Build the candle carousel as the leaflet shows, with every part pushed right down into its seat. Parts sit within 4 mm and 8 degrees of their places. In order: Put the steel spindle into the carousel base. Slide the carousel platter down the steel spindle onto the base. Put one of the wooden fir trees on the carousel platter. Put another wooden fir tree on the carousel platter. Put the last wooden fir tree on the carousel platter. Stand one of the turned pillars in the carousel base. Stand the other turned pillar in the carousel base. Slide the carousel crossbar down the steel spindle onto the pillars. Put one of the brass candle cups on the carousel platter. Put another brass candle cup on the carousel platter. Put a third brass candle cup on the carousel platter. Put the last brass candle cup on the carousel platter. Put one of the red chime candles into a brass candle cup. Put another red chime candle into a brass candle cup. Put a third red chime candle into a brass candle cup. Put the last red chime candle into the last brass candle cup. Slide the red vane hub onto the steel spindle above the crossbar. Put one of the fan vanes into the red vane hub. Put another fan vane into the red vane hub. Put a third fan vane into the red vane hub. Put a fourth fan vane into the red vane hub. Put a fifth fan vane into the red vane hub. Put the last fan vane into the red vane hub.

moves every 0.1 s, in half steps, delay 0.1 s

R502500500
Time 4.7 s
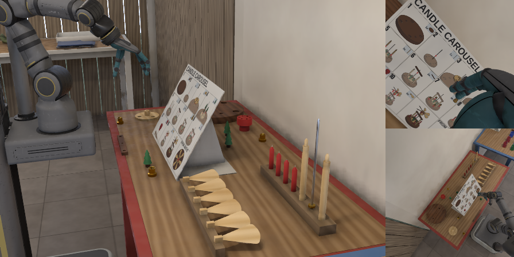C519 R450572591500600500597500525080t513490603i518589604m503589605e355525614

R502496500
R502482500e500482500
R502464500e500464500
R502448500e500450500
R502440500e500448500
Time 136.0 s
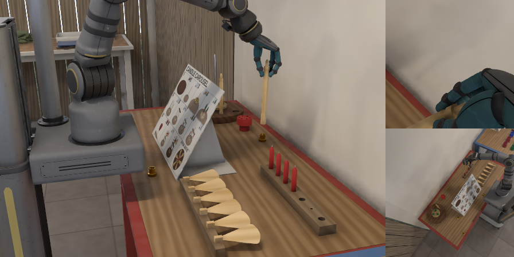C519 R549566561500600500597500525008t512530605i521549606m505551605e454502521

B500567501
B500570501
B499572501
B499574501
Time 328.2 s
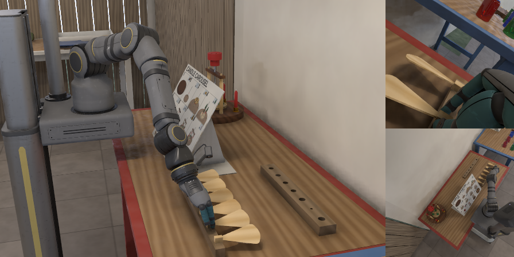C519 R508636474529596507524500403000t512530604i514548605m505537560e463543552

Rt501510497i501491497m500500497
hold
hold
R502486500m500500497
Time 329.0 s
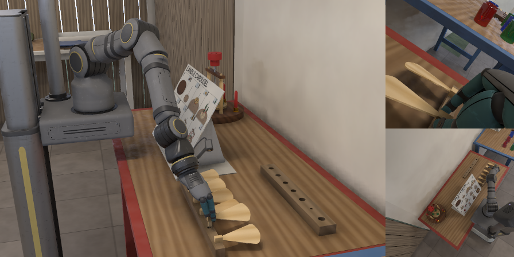C519 R509629475529595507525500403000t513530604i513548606m505537555e463538554

R507416564500488500500
R509408578502484500500m500501498
R510406585502482502500
R511408589502482502500
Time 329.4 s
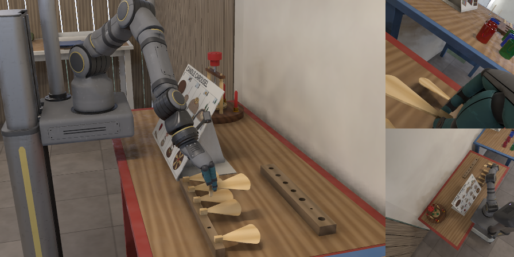C519 R510613487528595510533499406000t513531604i513548606m505538553e460522564

R513410593500480502500
R511412593500480500500
R511412595502478500500
R511414595502478502500
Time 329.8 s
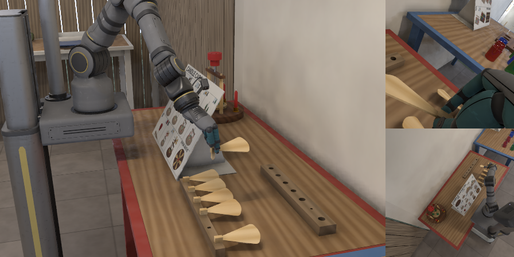C519 R512596504527595513545499411000t513531604i513548606m505538552e452509577

R514416597502476502500
R516418599502476502500
R515422603502476502500
R515426605502476502500
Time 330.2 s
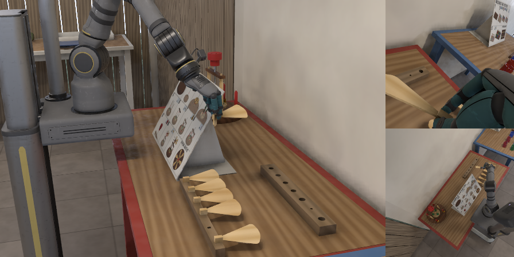C519 R514583520525595517556500417000t513531604i513548606m505538552e445503586

R515432609502474502500
R516438611500474500500
R516444615500472500500
R517452619502472500500
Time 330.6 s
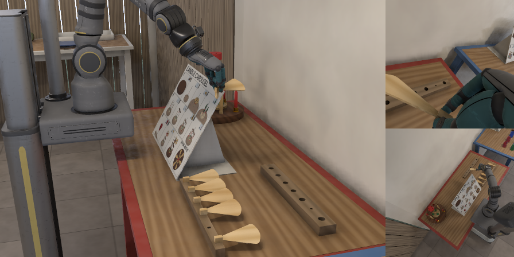C519 R517570543522595521570500429000t513531604i513548606m505538552e426497590

R517460621502472502500
R518470625502474502500
R516478627500474502500
R514486627502472500500
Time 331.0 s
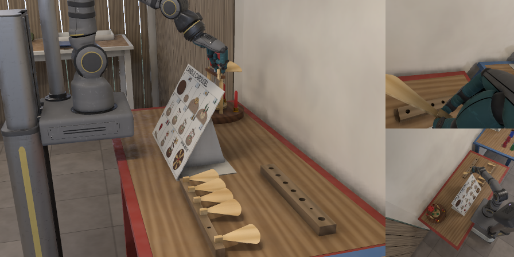C519 R519564566517595525581501441000t513531604i513548606m505538552e417497589

R512492628502472500500
R512498628502472500500
R510502628500470500500
R510506628502470500500
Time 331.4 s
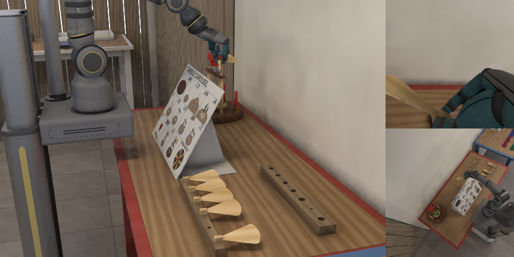C519 R521563589513595527590500457000t513531604i513548606m505538552e415497589

R508506628502472500500
R506506628502474500500
R506506628502474500500
R504508629502474500500
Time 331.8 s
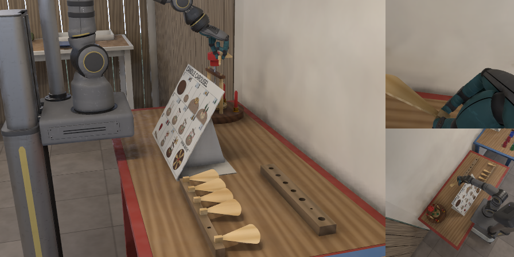C519 R521564613508595529596501473000t513531604i513548606m505538552e418497592

R504506629502474500500
R504506629502474500500
R504504627502474500500
R502504627502474500500
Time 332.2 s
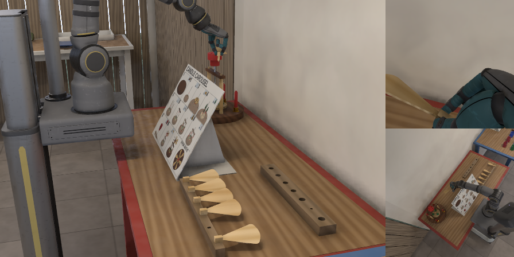C519 R522565637503595531599501489000t513531604i513548606m505538552e424497597

R500504627502476500500
R500504627502476500500
R500502629502476500500
R500502627502478500500
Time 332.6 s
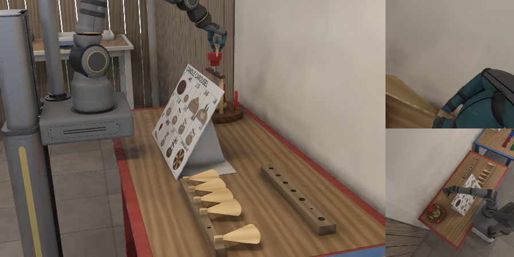C519 R521566658498595531600501503000t513531604i513548606m505538552e430498602

R500502627502480500500e539522559
R500504627502480500500
R498504630502480498500
R500504627502480498500
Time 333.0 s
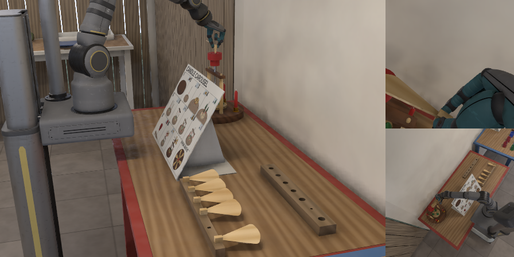C519 R521567685493595531598501518000t513531604i513548606m505538552e439503616

R499504625502482498500
R498506615502484500500
R498506601502486500500
R498506575
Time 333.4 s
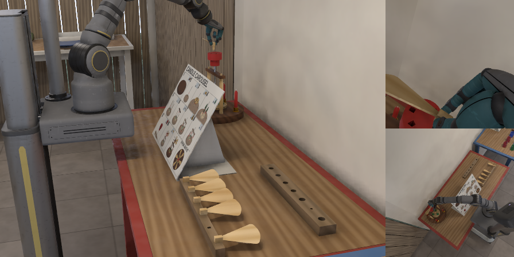C519 R520568707490595530596501528000t513531604i513548606m505538552e446512627

R501506548502494500500
R501504522
hold
hold
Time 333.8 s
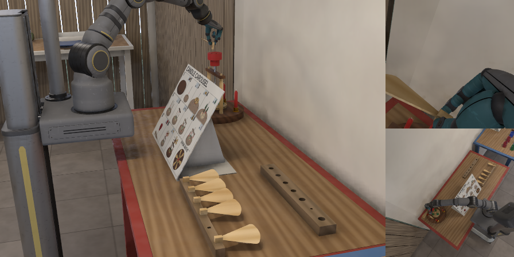C519 R520569713490595530595501531000t513531604i513548606m505538552e448516631

hold
hold
hold
R501498496
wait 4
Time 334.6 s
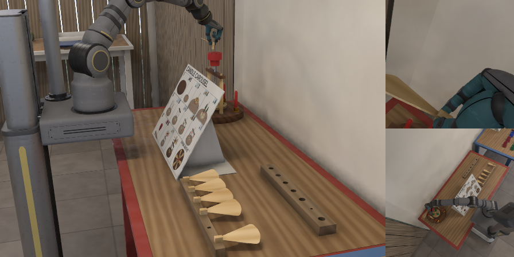C519 R520569713490595530595500531000t513531604i513548606m505538552e448516631

R500502498501500496500
R497504496501500494500
R497508496503500494500
R499508496501500496500
R502508498
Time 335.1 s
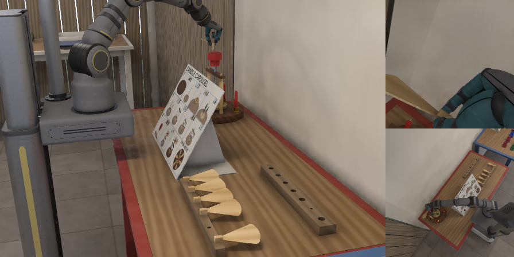C519 R519570713493595532595497531000t513531604i513548606m505538552e446515630

R502506498500500498500
R500508498
R500508498
R500508498t500509497
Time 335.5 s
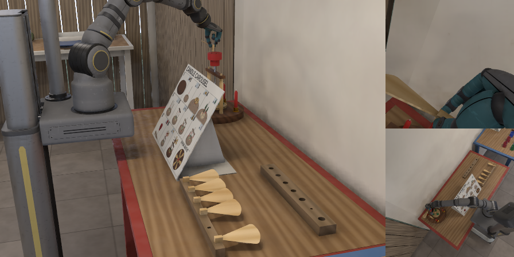C519 R519571713494595531595496531000t513531604i513548606m505538552e446515631

R502508498
R502510498
R502512498
R500512498
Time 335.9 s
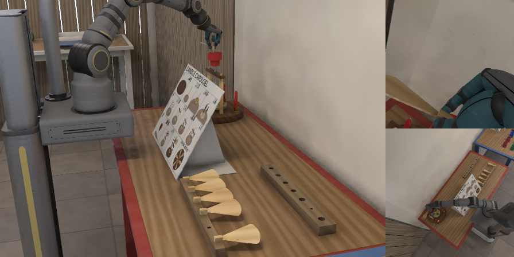C519 R520573713494595531595496531000t513531604i513548606m505538552e446515631

R500512498
R500510498
R502508498
hold
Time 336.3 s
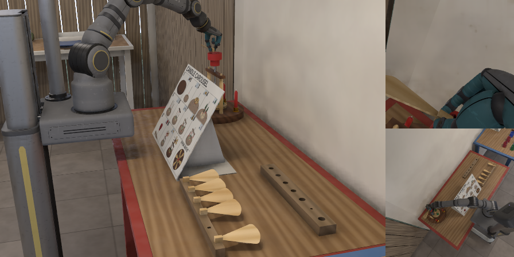C519 R519576713494595531595496531000t513531604i513548606m505538552e447515631

hold
Rt500505499i501495499
Rt499500500i500499500
Rt500499500i500501500
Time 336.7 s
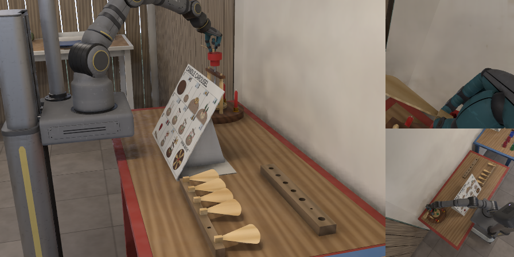C519 R520576713494595532595496531000t513531604i513549606m505538552e447516631

Rt500498500i500501500
Rt500497500i500502500
R500500498t500496500i500502499
Rt499492500i499505499m500499504
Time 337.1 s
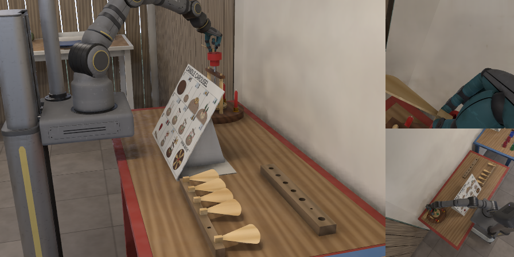C519 R520576713494595532595496531003t513529604i513551606m505538552e447516631

Rt499492500m500500504
R502500498t499492500m500499507
Ri500501500m500500504
Rm500501503
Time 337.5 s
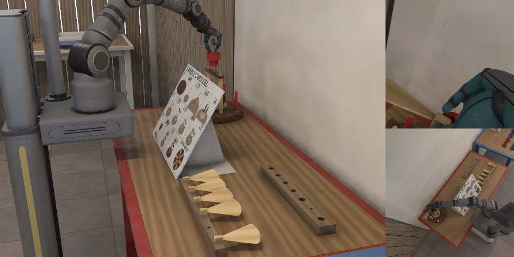C519 R520576713494595531595496531012t513522604i512556605m506537558e447516631

Rm500500502
hold
Rt499499501m500500502
Rt499500501m500500502
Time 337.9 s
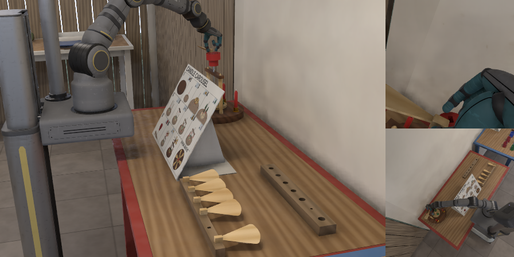C519 R520576713494595531595496531013t513520604i513556605m506537560e447516631

hold
Rt499501500
hold
R502494498
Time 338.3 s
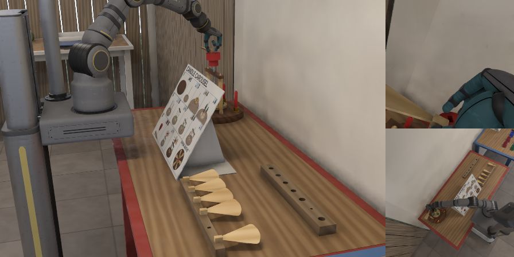C519 R519576713494595531595496531012t513521605i513556605m506537562e447516631

R502480498t499500500
R502464498t500501500
R500450498
R494442489500496500500
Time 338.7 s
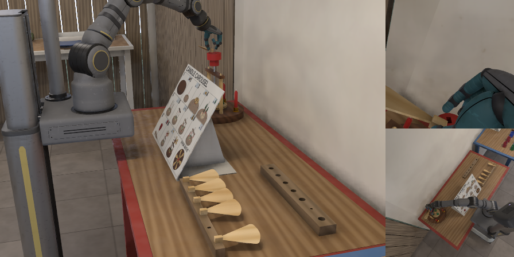C519 R520572713494595531595496531011t512522605i513556605m506537562e446515630

R486440474498488500500
R483448464498486500500
R483460464498486500500
R488476473498490500500
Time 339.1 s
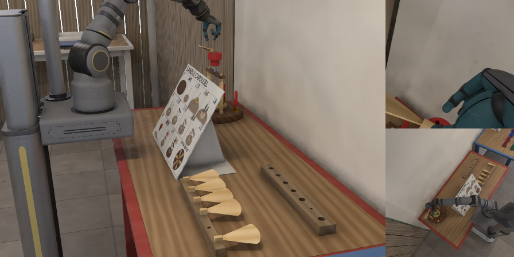C519 R517562709492595530593496537011t512523605i513555605m506537562e444510624

hold
R499496494
hold
hold
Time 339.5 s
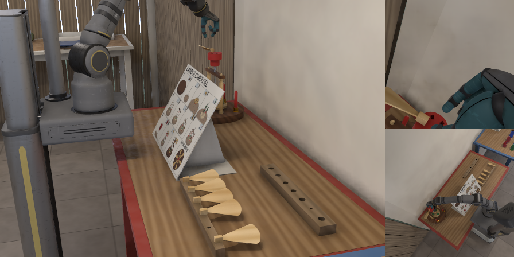C519 R516560706491595529592496540011t512523605i513555605m506537562e444509623

B499498500
B498491500
B496481500
B494471499
B491462499
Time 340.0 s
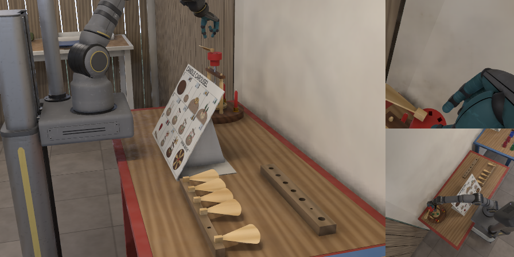C519 R516560701491595529592496540011t512523605i513555605m506537562e444508615

B489454499
B488447499
B487440499
B486435499
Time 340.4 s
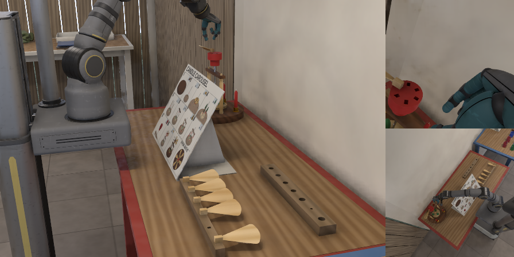C519 R517560680491595529592496540011t512523605i513555605m506537562e444508593

B485432499
B484431499
B484431499
B485433499
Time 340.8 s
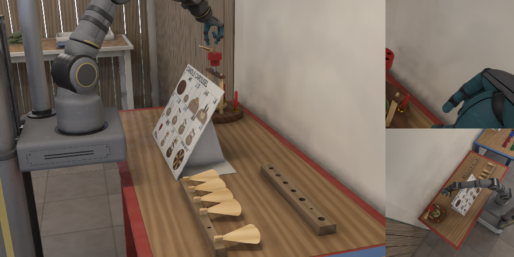C519 R517560651491595529592496539011t512523605i513555605m506537562e445509564

B486436499
B486440499
B487445499
B489452499
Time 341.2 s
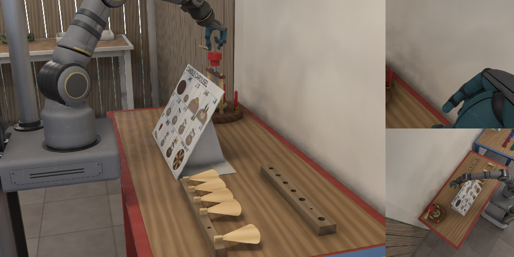C519 R518560623491595529592496539011t512523605i513555605m506537562e445509538

B492461500
B494471500
B495480500
B497490500
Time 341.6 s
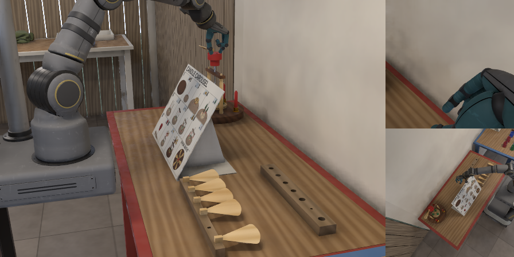C519 R518560607491595529592496539011t512523605i513555605m506537562e445509524

hold
hold
hold
hold
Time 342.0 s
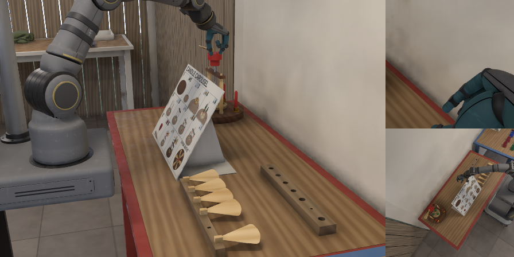C519 R518560606491595529592496539011t512523605i513555605m506537562e445509523

R496502484500496500500
R492508471498490500500
R481516442496480499500
R474524419493472497500
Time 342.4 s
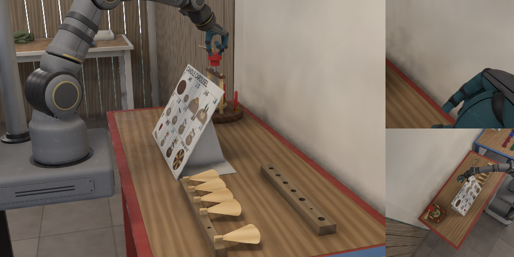C519 R517561603491596528590496543011t512523605i513555605m506537562e444506519

R467530400493464497500
R464536394491458497500
R464540396491454497500
R467542402491454495500
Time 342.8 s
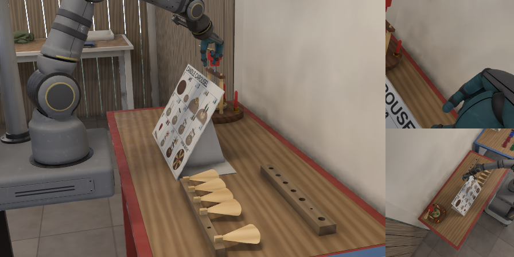C519 R511567585487597521578497562011t512523605i513555605m506537562e440501507

R470544407493454495500
R470548409493454495500
R470552411493454495500
R473554415493454493500
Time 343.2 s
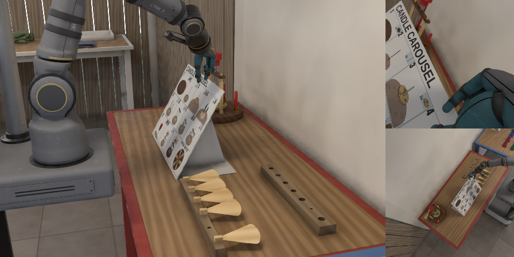C519 R505576568487598513557497582011t512523605i513555605m506537562e437499501

R473558417495454493500
R476562421495454493500
R476566423495454493500
R478570424495454493500
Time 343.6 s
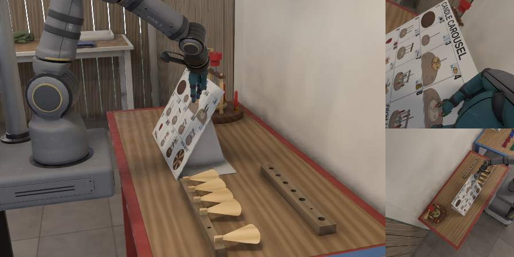C519 R500587553489599506531498595011t512523605i513555605m506537562e440500498

R478580424497456490500
R481588426499456490500
R482600432499456490500
R485606440499456492500
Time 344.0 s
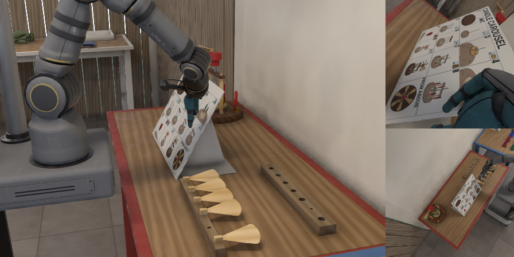C519 R496602539494600502504499600011t512523605i513555605m506537562e448503494

R489610453499462492500
R493604465499468492500
R497580480499478494500
R499554490499486496500
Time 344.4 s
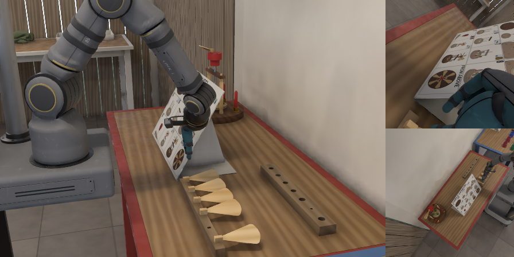C519 R495619532498600501482499598011t512523605i513555605m506537562e459510491

R499526496
R500510498
hold
hold
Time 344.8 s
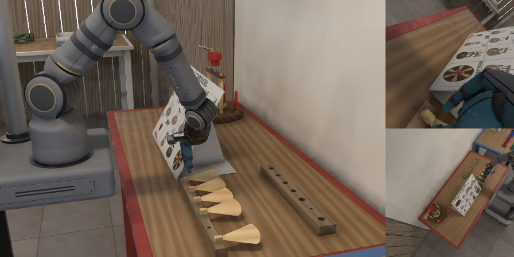C519 R494627530500600500476500597011t512523605i513555605m506537562e464515489

hold
hold
R500500502
hold
R500500502
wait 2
R500504502500498500500
